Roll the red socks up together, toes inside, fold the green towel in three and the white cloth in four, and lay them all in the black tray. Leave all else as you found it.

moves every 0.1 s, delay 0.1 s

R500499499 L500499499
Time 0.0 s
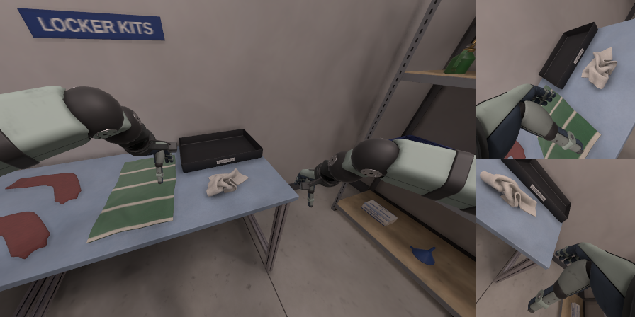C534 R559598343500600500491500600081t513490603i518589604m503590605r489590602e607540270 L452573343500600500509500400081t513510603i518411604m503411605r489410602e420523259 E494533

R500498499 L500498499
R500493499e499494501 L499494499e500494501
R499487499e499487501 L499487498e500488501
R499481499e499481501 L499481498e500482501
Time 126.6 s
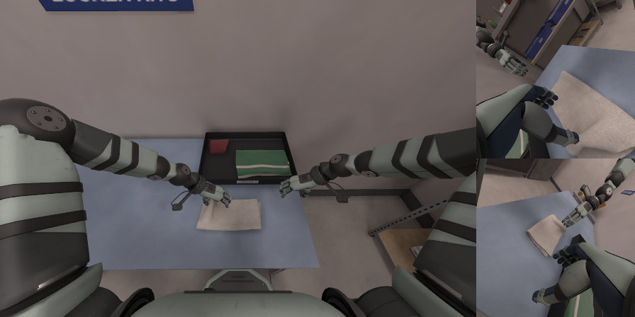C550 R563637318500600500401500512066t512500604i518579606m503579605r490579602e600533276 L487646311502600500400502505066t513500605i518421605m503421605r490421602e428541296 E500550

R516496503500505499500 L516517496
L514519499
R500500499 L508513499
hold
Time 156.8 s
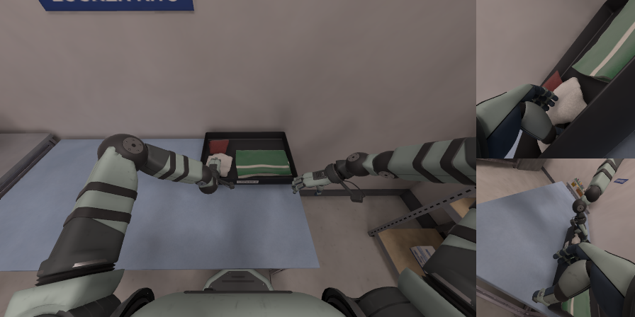C550 R569636319500600500402500519066t512500604i518579606m503579605r490579602e601533273 L482659362500593536499536407065t513499604i517419604m504423605r489424602e441567307 E500550

L499497499495500500500r500499500
L499497500495500500500i500503501
L499498500495500500500i500502500
L499498500495500500500
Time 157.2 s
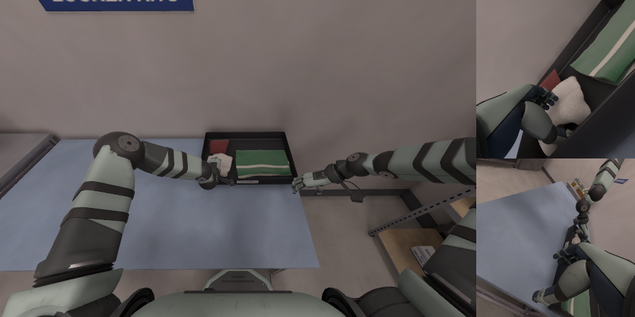C550 R569636319500600500402500519066t512500604i518579606m503579605r490579602e601533274 L482658362500596528499528404063t513498604i518423605m504423605r489423602e440565307 E500550

L499497500495500500500
L500494500494500499500
L500486501493500499500
L499478503493500500500
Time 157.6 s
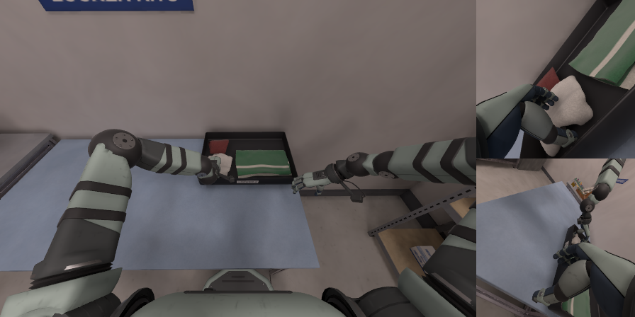C550 R569636319500600500402500519066t512500604i518579606m503579605r490579602e601533273 L482656362501598520499520402062t513498604i518424605m504423605r489423602e439562306 E500550

L499479508493500500500
L500487514493500500500
L499498516494501500500
L499508514496501500500
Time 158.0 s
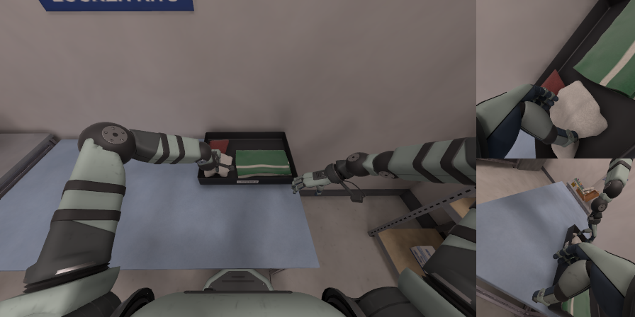C550 R569636319500600500402500519066t512500604i518579606m503579605r490579602e601533274 L482651367500600510498510401062t513498604i518424605m504423605r489423602e440559306 E500550

L499515506498500500500
L499518497
L499516494
L500514494
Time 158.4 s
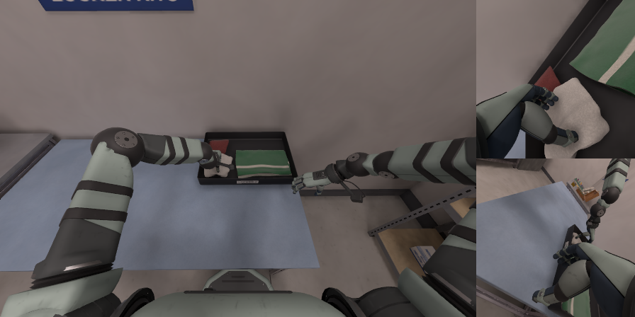C550 R569636319500600500402500519066t512500604i518579606m503579605r490579602e601533273 L482658368500600508498508400062t513498604i518424605m504423605r489423602e442564306 E500550

L499508496
hold
Lt499499500
hold
L499499499
L499491499m499501500
